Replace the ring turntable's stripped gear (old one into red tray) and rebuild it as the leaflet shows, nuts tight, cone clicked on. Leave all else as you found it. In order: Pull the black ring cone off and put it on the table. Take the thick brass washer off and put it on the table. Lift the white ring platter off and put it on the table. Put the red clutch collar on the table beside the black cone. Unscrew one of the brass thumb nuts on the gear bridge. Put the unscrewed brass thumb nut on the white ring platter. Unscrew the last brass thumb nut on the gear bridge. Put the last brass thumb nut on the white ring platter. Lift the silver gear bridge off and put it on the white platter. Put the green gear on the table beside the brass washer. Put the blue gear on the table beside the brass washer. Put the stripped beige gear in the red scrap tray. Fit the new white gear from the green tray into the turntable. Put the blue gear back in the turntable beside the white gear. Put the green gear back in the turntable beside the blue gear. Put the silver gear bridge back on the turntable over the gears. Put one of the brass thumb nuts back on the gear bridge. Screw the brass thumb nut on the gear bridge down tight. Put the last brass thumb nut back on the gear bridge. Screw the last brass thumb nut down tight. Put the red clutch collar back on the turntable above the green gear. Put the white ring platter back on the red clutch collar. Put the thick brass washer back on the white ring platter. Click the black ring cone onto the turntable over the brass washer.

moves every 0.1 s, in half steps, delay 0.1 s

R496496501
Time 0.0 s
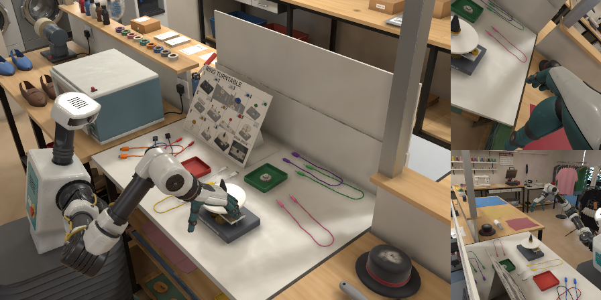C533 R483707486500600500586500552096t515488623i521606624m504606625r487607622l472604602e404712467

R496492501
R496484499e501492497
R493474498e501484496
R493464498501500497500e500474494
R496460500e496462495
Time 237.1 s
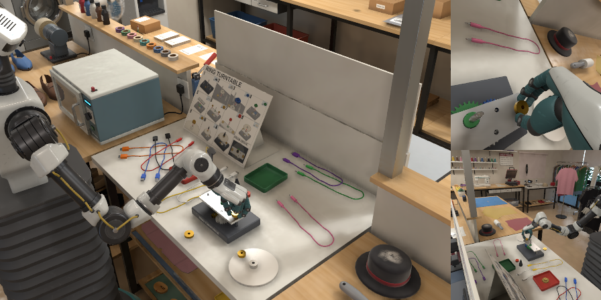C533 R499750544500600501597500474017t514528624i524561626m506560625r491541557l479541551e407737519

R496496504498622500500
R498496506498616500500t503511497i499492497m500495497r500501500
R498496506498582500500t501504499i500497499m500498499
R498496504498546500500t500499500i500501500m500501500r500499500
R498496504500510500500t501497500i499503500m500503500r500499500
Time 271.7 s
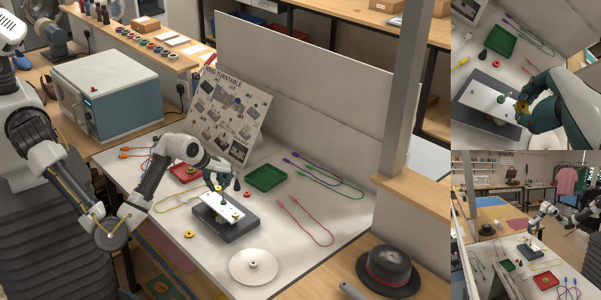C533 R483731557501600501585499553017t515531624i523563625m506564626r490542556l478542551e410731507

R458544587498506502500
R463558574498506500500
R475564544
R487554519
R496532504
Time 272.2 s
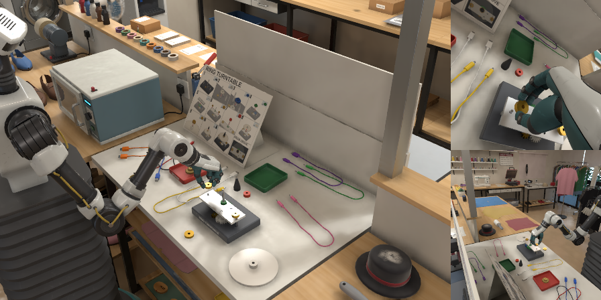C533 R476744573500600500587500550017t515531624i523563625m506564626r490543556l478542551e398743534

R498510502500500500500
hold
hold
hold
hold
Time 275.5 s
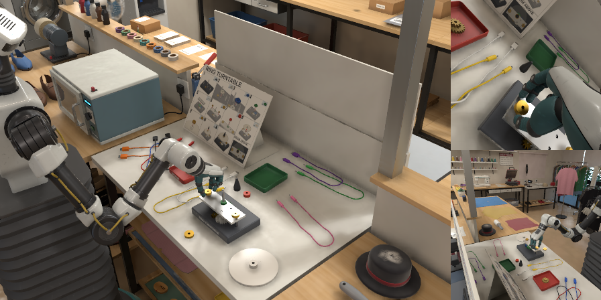C533 R476750573501600499558501581029t515525624i524568625m506569625r490540562l478539556e402740521

R498494502502382502500t500505500i500497501m500495500
R498494502502382502500t500505500
R498494502504408502500t500505500i500496500m500495500
R498494504504454500500t499500500i500494500m500495500
Ri500494500m500495500
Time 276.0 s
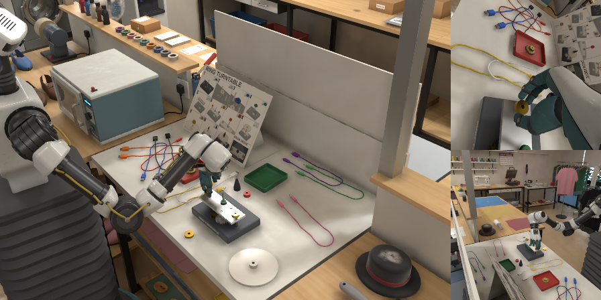C533 R476750573500600500463500593021t516528625i524565625m506563625r490540566l479539560e419729524

R496496500500498500500i500495500m500495500
R496496500t500505499i499498499m500499499
Rt501512497i499496498m500497498r500501498l500500499
R498498500498512500500t502517496i499494498m499495497r500500497l500500497
R498498500498554500500t502517495i499493498m499494497l501500497
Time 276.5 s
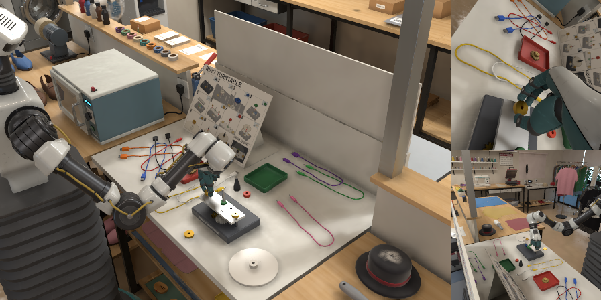C533 R476750573500600500461500592019t515527625i524562626m507561625r490540566l479539559e419728524

R496498500500594500500i499492498m499493497r500500497
R496498502500616498500t502515496r500500497l501501497
R496498502500618498500
R496496504500612498500t503514496r500500497l500500498
R496496504500606498500t504515496i498492497r500500497l500500498
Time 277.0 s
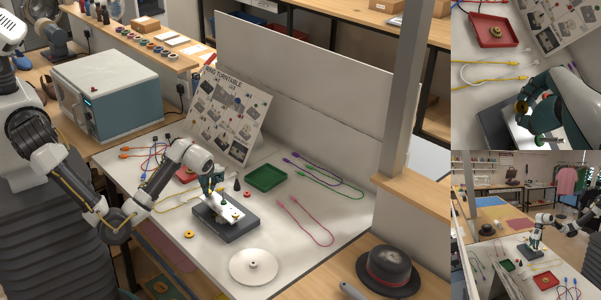C533 R476750573500600500536500593017t514529624i524562626m506561625r490540561l479540555e407737517

R498498504500602500500
R498498504500602500500
R498498504498602500500r500501498l500501498
R496498504498604500500
R498498504498600500500t503511497i499495498m500495498l500500499
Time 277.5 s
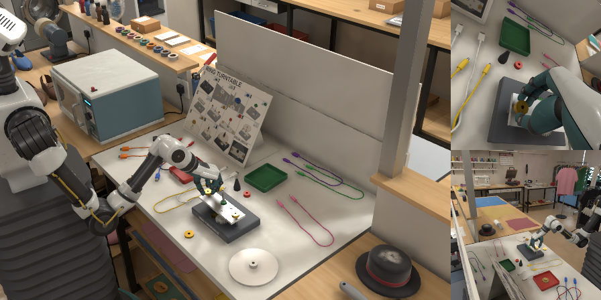C533 R476750572500600501596500528017t514529624i524561625m506560625r490540558l479540552e391745541

R498496504496574500500t501503500i500498500m500499500r500499501l500499501
R498496504496538500500t500499500i500501500m500501500
R498498504498506500500t500497500i500503500m500503500
R498498504500478500500t501495500i500506500m500506500r500500501l500500501
R498498502500440500500t502495500i500506500m500507500r500500502l500500502
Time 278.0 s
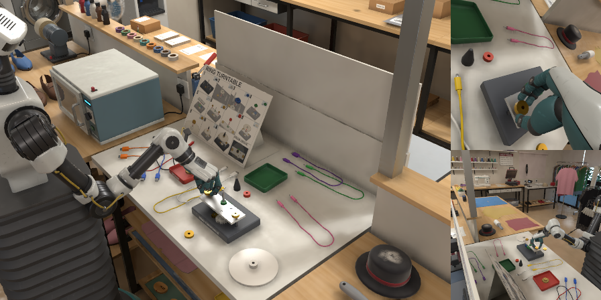C533 R476750573500600500597500477021t513527625i524563625m505563625r490540558l478540552e387743556

R498496500500410500500t502498500m501505500r500501505l500501504
R496496500500398500500t501501500l500500504
R496496500500396500500r500500503
R496496502500398500500r500500502l500500502
R496496502502398500500r500500502
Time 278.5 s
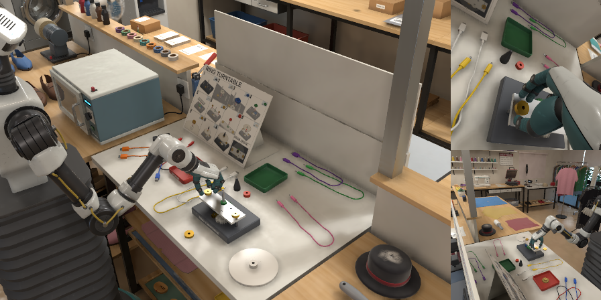C533 R476750573500600499588500548030t515524625i524569625m506569625r490540563l478540557e394745535

R498494504502398502500l501500502
R498494502502392502500r500500502l501499502
R498496502502384502500t500506500i500495500m500495500
R498496500502380502500
R500494500502392502500t500506500i500495500m500495500
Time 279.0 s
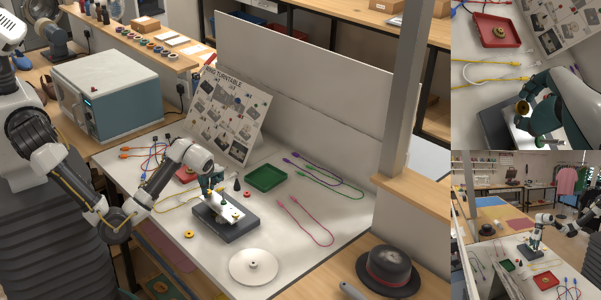C533 R475750573500600499512501599028t515526625i524568625m506568625r490540566l479539560e411734517

R500494502504430500500t500499500i500494500m500495500
R498494504502472500500m500497500
Rt499504499i500499500m500499500
Rt500511498i499498499m500498499r500500499l500500499
Rt501517495i499496498m500495497r500500497l500500497
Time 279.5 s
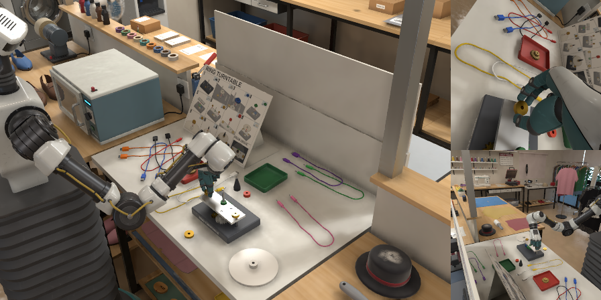C533 R476750573500600500462500592021t516526625i524562626m507562626r490540566l479539560e419729524

R498496500500530500500t501518495i499494498m499493497l501500497
R498498502500576500500r500500497
R496496502500608500500r500500497l501501497
R496496502500618498500i499494498
R498496504500614498500r499500497
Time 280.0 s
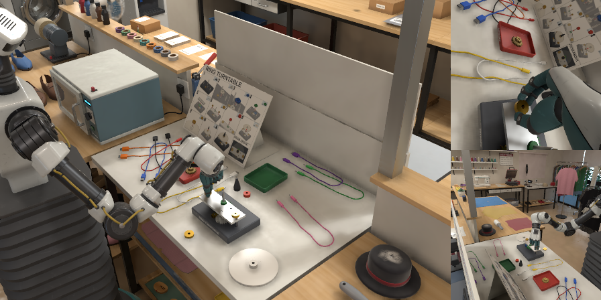C533 R476750573500600500506500600018t515530625i524562625m506562625r491540562l479539556e412733517

R498496504500608498500r499500497l500500498
R498496504500602498500
R500496504498600500500m500493497r500501497l500500498
R500496504498600500500
R500496502498604500500
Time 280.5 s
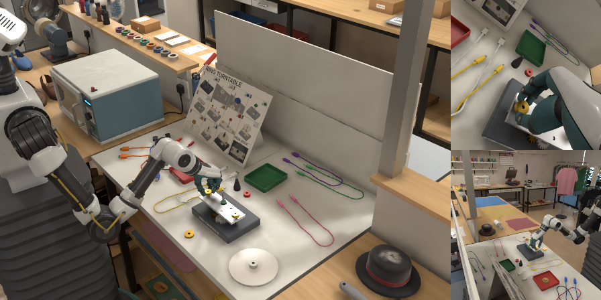C533 R476750573500600501585500553018t514530625i524561625m506563625r490540558l479540553e395744531

R498496502498606500500t503515495r500501499l500501499
R498496504496586500500t502507498i499497499m500497498
R498496504496556500500t500499500i500501500m499500500r500500501l500500501
Rt500497500i500502500m500502500r500499501l500499501
R498496502498494502500t500496500i500504500m500504500
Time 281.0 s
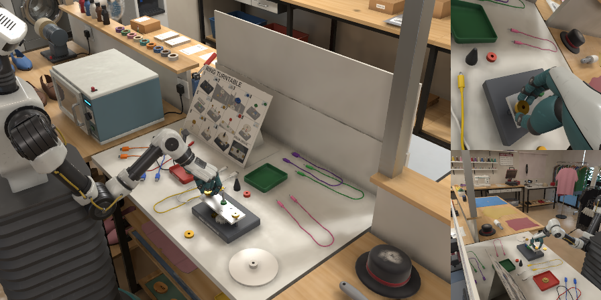C533 R476750573501600500597500476020t514528625i524562625m505564625r490541557l478541552e387743556

R498498500498458502500t501495500i500506500m501505500r500500502l500500502
R498498500500422500500t501497500r500500504l501498503
R496496500500400500500t501499500l501499505
R496496502500398500500t500501500
R496496502500398500500r500500502l500500503
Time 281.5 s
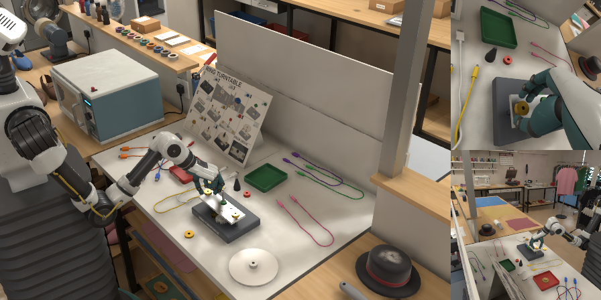C533 R476750573500600500598500522030t515524624i524568625m506569626r490540561l479539556e390745544

R496498502502398502500r500500502
R496496502502398502500r500500502l500500502
R496496502502394502500r500500502
R498496502502386502500t500502500i500499500m500498500r500500503
R498496502502380502500t500506500i500496500m500494500
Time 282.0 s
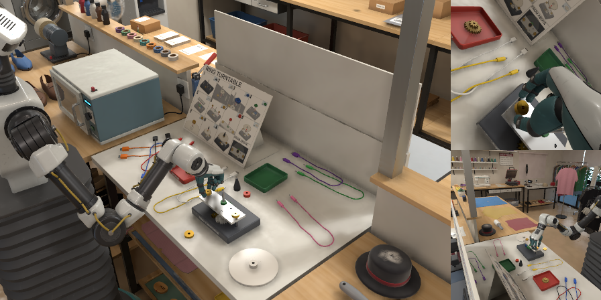C533 R475750573500600499533501594029t515525625i524568625m506569626r490540565l479539559e409735517

R500496502502382502500
R498494502502410500500t500501500i500496500m500494500
R498494502504454500500i500495500m500494499
Rm500494499
Rm500499500
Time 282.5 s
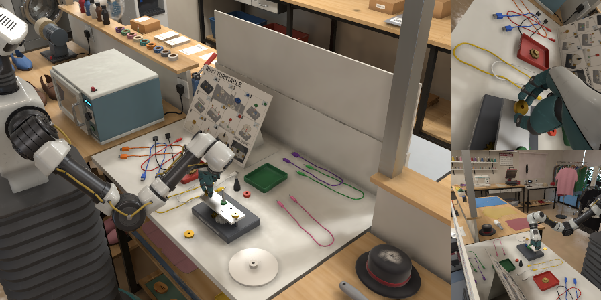C533 R476750573501600500462500593021t515527625i524564625m506562626r490540566l479539560e419729524

Rt500508498i499498499m500498499r500500499
R498496500498510502500t501513497i499496499m500495498r500500497l500500498
R498498500498552500500t501516496i499494498m500493497l501500497
R496498502498594500500i499493498r500500497
R494496502500614498500t502515496i498492498m499492497r500500497l501501497
